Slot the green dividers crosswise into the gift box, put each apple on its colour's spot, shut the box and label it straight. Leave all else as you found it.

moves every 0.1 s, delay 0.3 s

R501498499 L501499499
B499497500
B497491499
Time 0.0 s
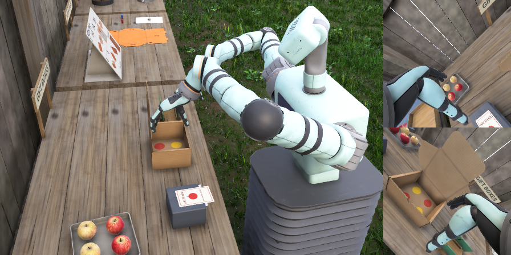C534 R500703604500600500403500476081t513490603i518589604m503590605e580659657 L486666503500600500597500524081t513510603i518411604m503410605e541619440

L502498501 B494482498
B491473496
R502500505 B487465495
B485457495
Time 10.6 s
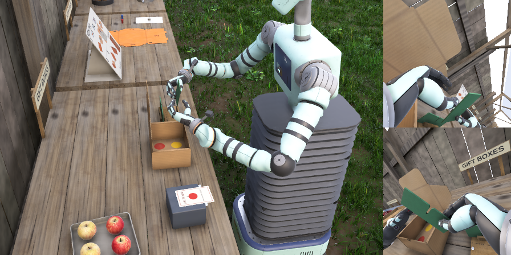C534 R486710626515528405401500485000t513532604i518542606m503544605e558723713 L490702598485471595599500515027t512480604i518441605m504441605e580715521

hold
L503497509501498502500t500498500i500502500m500503500
L504496518502496503500t500496500i500504500m500505500
L502494522502497503500i500504500
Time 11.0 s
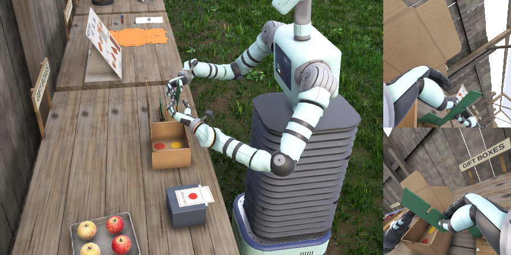C534 R486710626515526405401500485000t513532604i518542606m503544605e559723713 L490702598485471595599500515027t512480604i518441605m504441605e580715521

L501492522501498502500t500496500i500504500m500505500
L499492521500499501500t500497500i500504500m500505500
L498493518t500497500i500504500m500505500
L499495510t500497500i500505500m500505500
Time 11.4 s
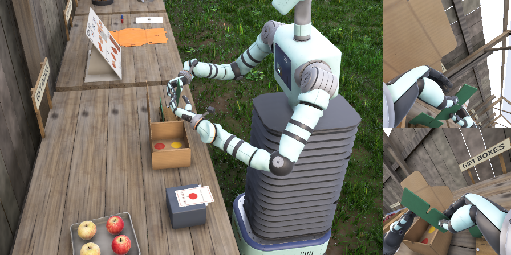C534 R486710626515526405401500485000t513532604i518542606m503544605e559723713 L490701606483468593598503519019t513477604i518445605m504446605e580721528

L501497503t500497500i500505500m500505500
Lt500497500i500505500m500505500
Lt500497500i500505500m500505500
Lt500496500i500505500m500505500
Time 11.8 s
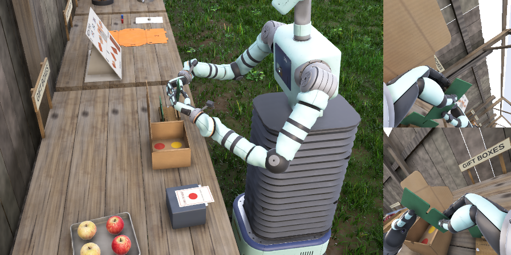C534 R486710626515526405401500485000t513532604i518542606m503544605e559723713 L489699612483468593598504520011t513474604i518450605m504451605e579724535

Lt500496500i500505500m500503500
Lt500498501m500501500
Lt500497499i500502499m500502499
Rt500507498i500495498m500498499 Lt501493497i499504497m500504497
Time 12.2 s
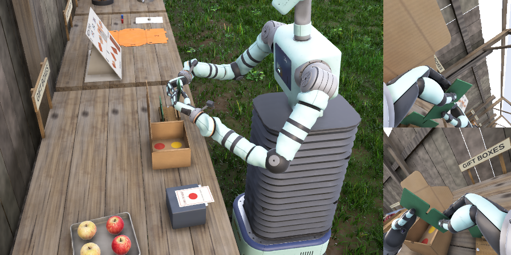C534 R486710626515526405401500485000t513532604i518542605m503544605e559723713 L489699612482468593598504520002t513470604i518456606m504457606e579724535

R501498501t500502500i500498500m500499500 Lt501490496i499505497m500505497
R501498503t500499500i500501500m500501500 L501498499m500504498
R498496513i500502501 L501498495497502502500t501489497i500506498m500505498
R496495524501500500500t500499500i500502501m500502500 L501497489493504505500
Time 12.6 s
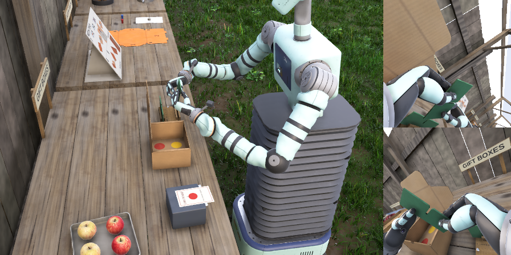C534 R486710626515526405401500485000t512531604i518542605m503544605e559723713 L489699612482468593598504520000t513470604i517458605m503457605e579724535

R494496525506500501500t500498500i500502501m500503500 L502496484490505507500
R493499521511500502500t500494500i499509501m500507500e493487514 L502496480487507509500
R492502516515500502500t500488500i499515500m500512500 L501496478486508509500
R492504513517500503500t500491500i500512499m500511500 L501495477486507509500
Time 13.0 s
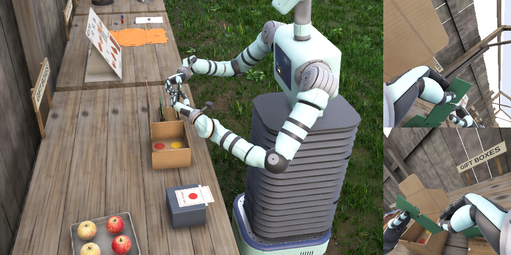C534 R484709635515530406401500485003t512529604i518545606m503546605e558720719 L490698608489476596598512514000t513469604i518457605m503458605e575716526

R492505512517500503500t500495500i500508498 L502495478486507510500e491463478
R492507511517500503500 L502495479486508510500e492465483
R492507511517500503500 L502494479485508510500
R492507511517500503500 L502495479485508509500
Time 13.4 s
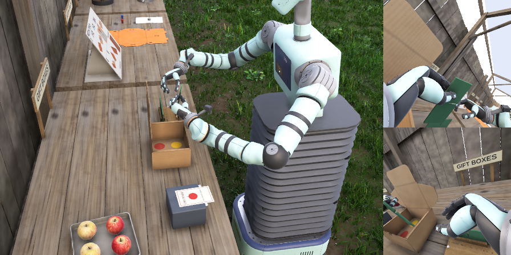C534 R480711641513550414401500485024t512520604i517557606m503557605e555715723 L490698599500494600597526501000t513469604i518457605m503458605e571702515

R492507511517500503500 L502495479486507509500
R492506511517500503500 L502495480486507510500
R492506510518500503500 L503495480486508510500
R492507511518500503500 L503495480486508509500
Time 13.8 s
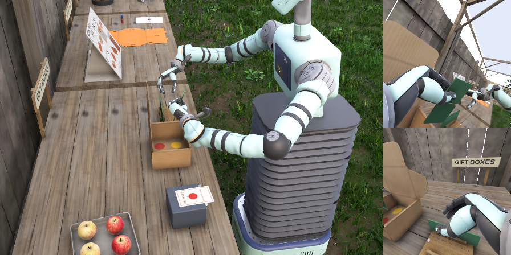C534 R475717647510573432401500485026t512520604i517559605m503559605e549707726 L491697589512520597590539481000t513469604i518457605m503458605e568684507

R492508511517500502500 L502495480486508509500
R492508510517500502500 L502494480486507510500
R492507510517499503500 L503494481486507510500
R492506510516499503500 L503495481486507509500
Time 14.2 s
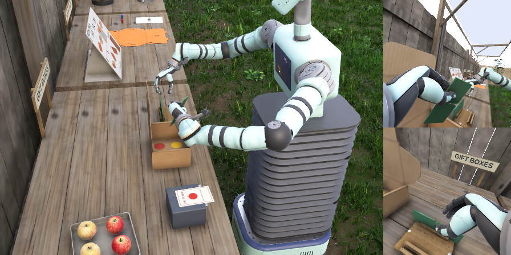C534 R472721652508587451401500484026t512520604i517559605m503559605e545702726 L492696580518540590582545464000t513469604i518457605m503458605e567676505

R494505508514500503500 L502496484488506508500
R496504506510500502500 L502497489491505506500
R498502503505500501500 L502497495
Lt500490496
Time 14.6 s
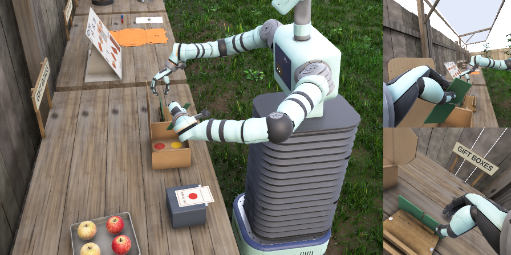C534 R467725657504597477401500484026t512520604i517559605m503559605e540698724 L492696570519562576569546445000t513469604i518457605m503458605e567666504

hold
hold
R501508500t500506500i500496500m500496500 L501498500497502502500
R501517500 L502498500493504505500
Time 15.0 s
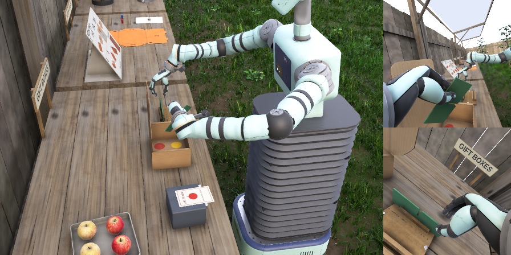C534 R466726658503598481401500483026t512520604i517559605m503559605e539697723 L492695569520565573567546441000t513469604i518457605m503458605e567664504

R501520501500501500500m500496500 L502497500490505507500
R501519501t500504500i500496500m500496500 L502497500488506508500
R501511500500500500500t500504500m500496500 L502497499487506509500
R501502500t500504500i500496500m500496500 L502496499487506509500
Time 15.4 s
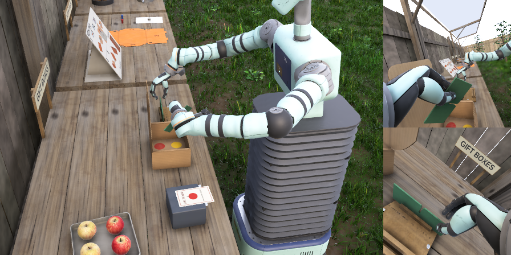C534 R466732658503598481401500484018t513525604i517555605m503555605e541700723 L493695568519573566560544434000t513469604i518457605m503458605e566662505

Rt500504500i500496500m500496500 L502497499489506507500
Rt500504500i500496500m500496500 L502498500491505506500
Rt500504500i500496500m500496500 L501498500493504505500
Rt500504500i500496500m500495500 L501498500495503503500
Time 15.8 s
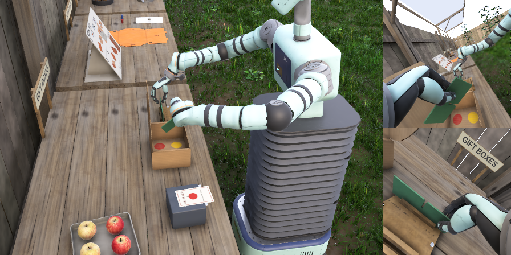C534 R466736658503598481401500484010t513528604i517552605m503551605e541702722 L493695567515585551550538422000t513469604i518457605m503458605e565657505

Rt500504500i500496500m500495500
Rt500505500i500496500m500495500 L502498501
Rt500500499i500495500m500501500
Rt500504498i500499499m501499499
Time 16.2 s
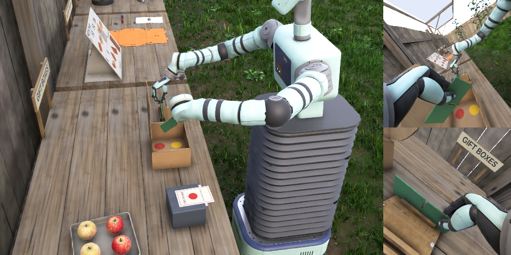C534 R466736658503598481401500484002t513532605i517547605m503546605e541702722 L493695567512590542543534416000t513469604i518457605m503458605e564654506

Rt501509497i500497498m501497498
Rt501513496i500495497m501496498
hold
Rm500496498 L501498500500500501500
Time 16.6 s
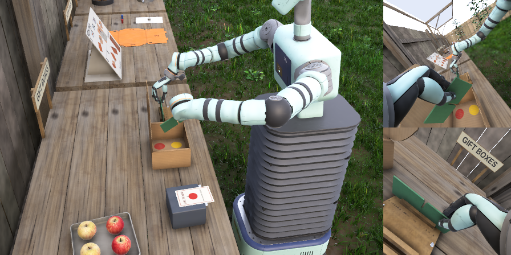C534 R466736658503598481401500484000t513533604i518545605m504545605e541702722 L493695567512590542543534416000t513469604i518457605m503458605e564654506

Lt499490496
Ri499494497
hold
R501496500 L502499501499500500500
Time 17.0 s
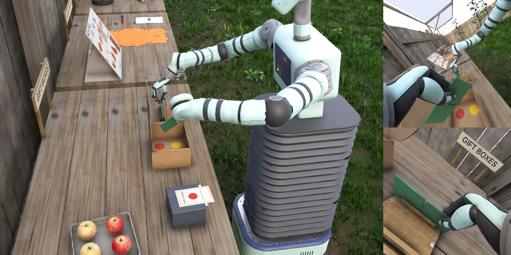C534 R466736658503598481401500484000t513534604i518545605m504545605e541702722 L493695567511590542543534416000t513469604i518457605m503458605e564654506

R501485499 L502498500496502502500
R502473496 L502498500493504505500
R504466485 L502498500490505508500
R506464472 L503498499487506509500
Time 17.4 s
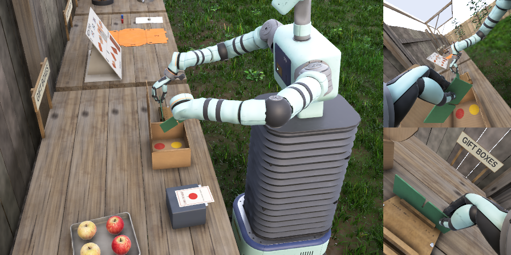C534 R466735658503598481401500484000t513534604i518545605m504545605e541702722 L493695567511591541542533416000t512469604i518458605m503458605e564654506

R507466464 L503497498486507509500
R507469461 L502497499486508510500
R508474457 L502498499485508510500
R509480455 L503498499486507509500
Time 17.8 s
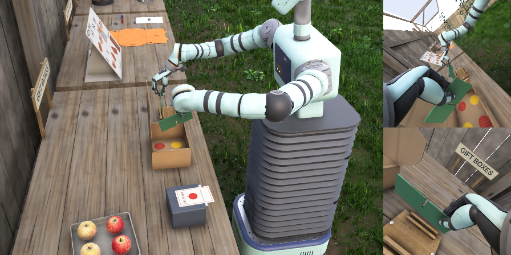C534 R468720649503598481401500484000t513534604i518546605m504545605e536697719 L493695566503597524531522408000t512469604i518458605m503458605e564650507

R509487453e485498461 L503498500489506508500
R509492452 L503498500491504506500
R509497451 L502498500495502503500
R509501452 L501498500498501501500
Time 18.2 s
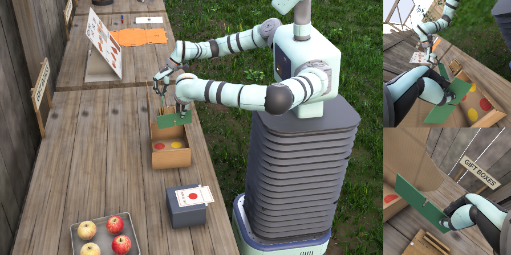C534 R471711630503598481401500484000t513534604i518546605m504545605e527692706 L493695565490599504518506402000t512469604i518458605m503458605e564645508

R509504453
R509506454
R508506461
R506504471
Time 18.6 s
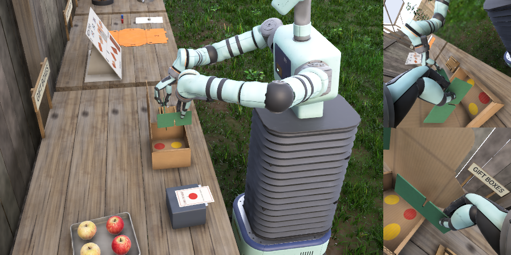C534 R475711605503598482401500484000t513534604i518546605m504545605e523691683 L493695564486599498515500401000t512469604i518458605m503458605e565643508

R504502485
R502500497499501500500
hold
hold
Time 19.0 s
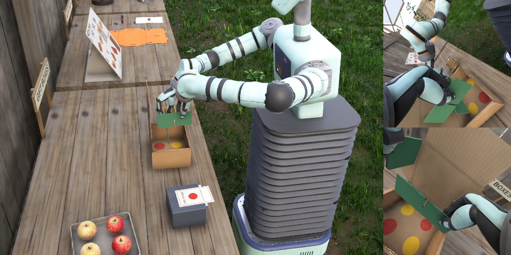C534 R477714591503598482401500484000t513534604i518546605m504545605e523690672 L493695564486599498515500401000t512469604i518458605m503458605e565642508

hold
hold
hold
R501498502
hold
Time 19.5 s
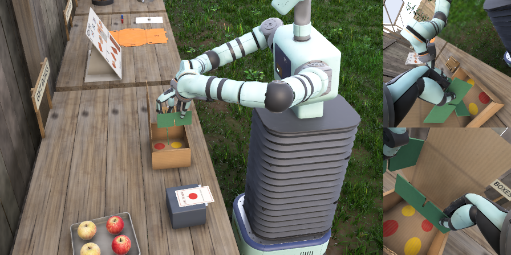C534 R477714591503598481401500485000t513534604i518546605m504545605e523691672 L493695564486599498515500401000t512469604i518458605m503458605e565643508

hold
hold
R502509502500497502500 L499510504501501500500
R502521503500495503500 L496522506502502500500
R501526503500496502500 L494528507502502501500
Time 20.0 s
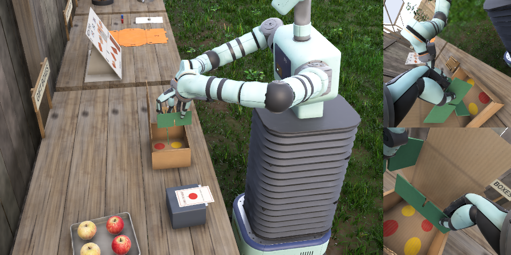C534 R477714592503598481401500485000t513534604i518546605m504545605e523691672 L493695564486599498515500401000t512469604i518458605m503458605e565643508

R501527502 L493530508503502501500
R501527501 L493531510503502501500
R501526501500500501500 L494530513502502501500
R501520501 L494525518502502501500
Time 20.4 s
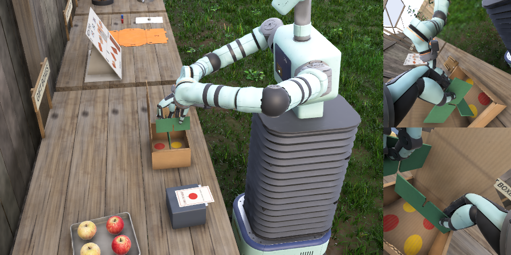C534 R477723592501598481402498480000t513534604i518546605m504545605e526696674 L491705566486599501513503401000t512469604i518458605m503458605e561650510

R502514501 L494520523
R502511502 L496513525m501505497
R501508502 L497507524
R501504501 L499502515
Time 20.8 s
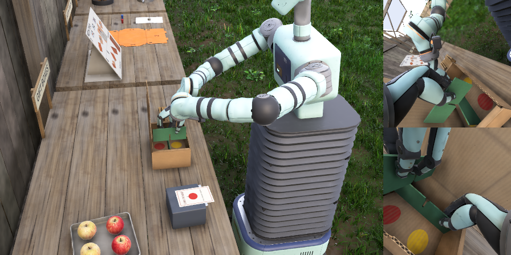C534 R477733592501598481402497480000t513534604i518546605m504545605e528700675 L488717572485599505510507401000t512469604i518458605m503458605e556657513

hold
hold
L501499500
hold
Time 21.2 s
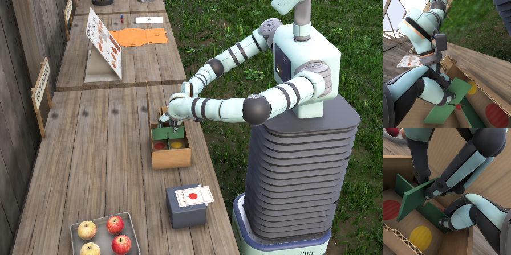C534 R477738592501598481402497480000t513534604i518546605m504545605e529702675 L486722581485599505509507401000t512469604i518458605m503458605e552660518

hold
L501503501501501500500
L500507500
L500509500501500500500
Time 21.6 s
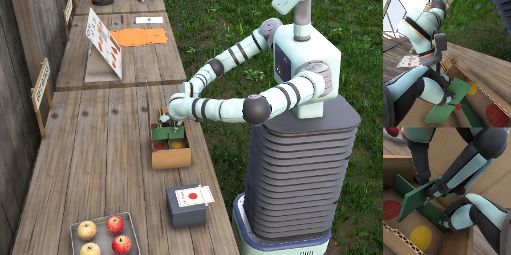C534 R477738592501598481402497480000t513534604i518546605m504545605e529702675 L486722581485599505509507401000t512469604i518458605m503458605e552660518

L501510501
L501510501
L501512501
L501514501
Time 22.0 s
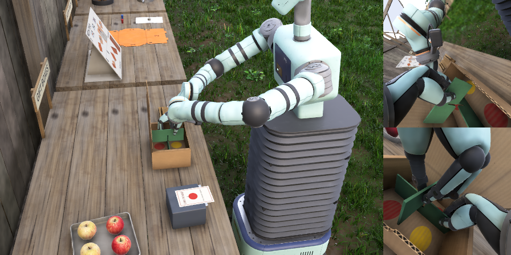C534 R477738592501598481402497480000t513534604i518546605m504545605e529702675 L486725581485599507509508401000t512469604i518458605m503458605e552662518

L501517501
L501518501
L501516501
L501509500
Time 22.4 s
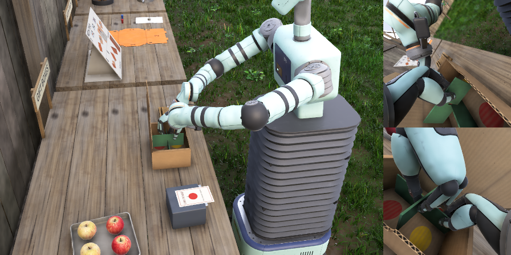C534 R477738592501598481402497480000t513534604i518546605m504545605e529702675 L486732581485599507509508401000t512469604i518458605m503458605e551666519

hold
Rt502510496i500494498m500495498 L501500501
L501500501
L501499500
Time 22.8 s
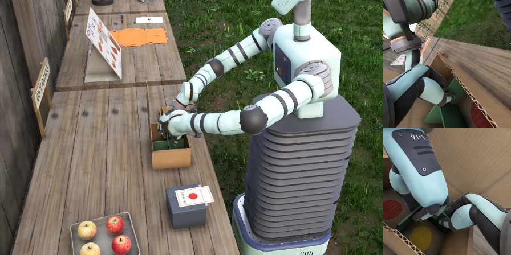C534 R477738592501598481402497480000t513534604i518546605m504545605e529702675 L486738581485599507509508401000t512469604i518458605m503458605e551670520

hold
hold
L501499501
Rt501509497i499495498m500496498 Lt500491497m501504498
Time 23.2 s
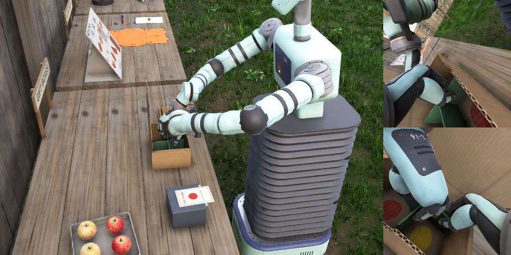C534 R477738592501598481402497480000t513534604i518546605m503545605e529702675 L486738581485599507509508401000t512469604i518458605m503458605e551670520

Rt500504499i500498499m500498499 Lt500496499i500502499m500502499
Rt500499500i500501500m500501500 Lt500501500i500499500m500499500
Rt500499500 L501500501t500501500
Rt500498500i500502500m500502500 Lt500502500i500498500m500498500
R501498501t500498500i500502500m500503500 Lt500502500i500498500m500498500
Rt500495500i500505500m500505500 Lt500504500i500495500m500495500
Rt500494500i500506500m500507500 Lt500506500i500491500m500490500
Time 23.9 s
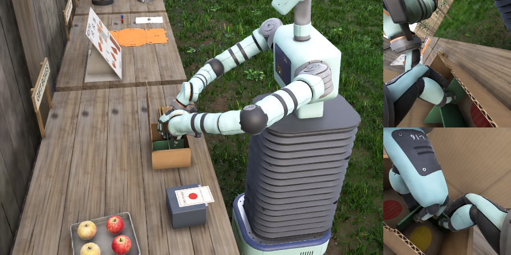C534 R477738592501598481402497480001t513532605i518547605m503546605e529702675 L486739581485599507509508401002t512471604i518456605m503457605e551671520

Ri500504500 Lt500504500
Lt500501500
Rt500498500
hold
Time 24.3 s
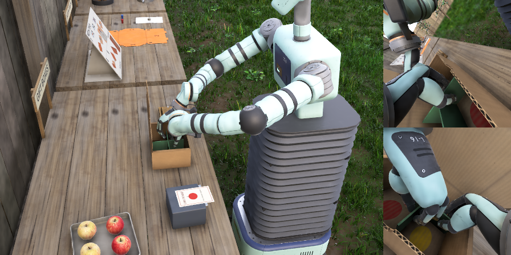C534 R477738592501598481402497480010t513529605i518551605m503551605e529702675 L486739581485599507509508401010t512474604i518452605m503452605e551671520

R501497500i500501500 L501497501
R501486501 L501486501
R501471501t500498500i500502500m500501500 L502473500t500502500i500497500m501498500
R503460506t500492500i500507501m500507500 L502463497t500508500i500492500m501492500
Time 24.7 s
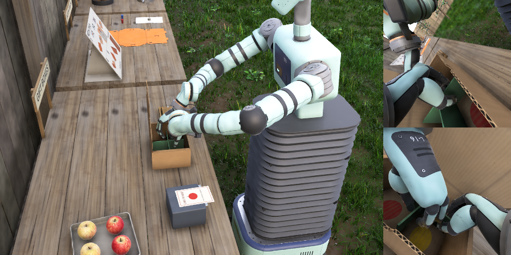C534 R477738592501598481402497480015t513526604i518553605m503554605e529702675 L486739581485599507509508401017t512475604i518447605m503446605e551671520

R506455514500498500500t500488500i499512501m500512500 L502458493500498500500t500513500i500487500m500487500
R509464528500496501500 L504468488502493500500t500517500i500483500m500483500
R513478543500494502500e499499544 L504483483503487500500t500518500i500482500m500482500
R515486550501492503500 L504492479503483500500t500517500i500483500m500484500
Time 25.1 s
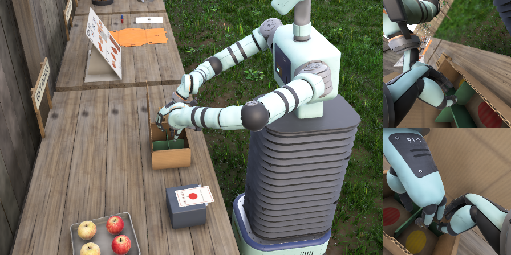C534 R478724594501598481402497479023t513521605i518557605m503558605e526697677 L486726579485599507509508401025t512479604i518442605m504442605e553661517

R516489552501492502500 L505495476503482501500m500489500
R516490552500492502500 L505497474504483501500
R516490552500492502500 L505498473504483501500
R516491552501492502500 L505498475503483501500
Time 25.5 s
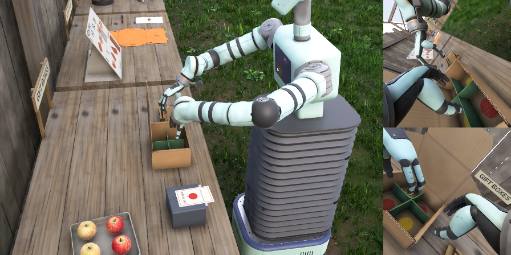C534 R482716609499598481405493471040t513514605i517565606m503566605e526697693 L487720572483598507527512404062t512497604i518423606m504423605e559658511

R515491552501492502500 L504497477503483501500
R514490553500492502500 L504497479503483501500
R513491553500491502500 L504497481503483501500
R509492545501492502500 L503497486502485501500
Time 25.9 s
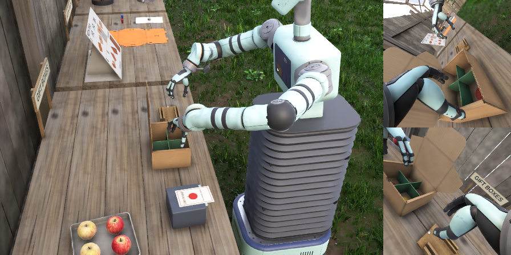C534 R490711635497598481410489458040t513513604i517566606m503566605e537695723 L489719559479597508554518418073t512503604i518418606m503418605e570654502

R506494536501494502500 L502499494502488500500e497480505
R504495532500495502500 L502501500503491499500
R502495535500493502500e527491521 L502499498503490500500e477448531
R501494543500489503500e532490522 L502496492503485501500
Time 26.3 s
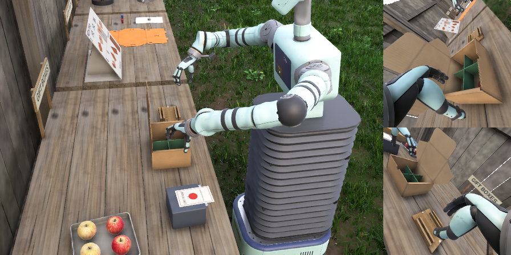C534 R495707656495598481416486448040t513513604i517566606m503566605e551688741 L490718552476597506571522433073t512504604i518418606m503418605e573646502

R498494551500486504500e533489520 L500492482501480502500e486457532
R495494551500484506500e525496513 L501495487501481501500e496486511
R490494545501483507500e514504505 L502499492503482501500e498496504
R485496541501482506500e501508498 L502499493503482500500e498498503
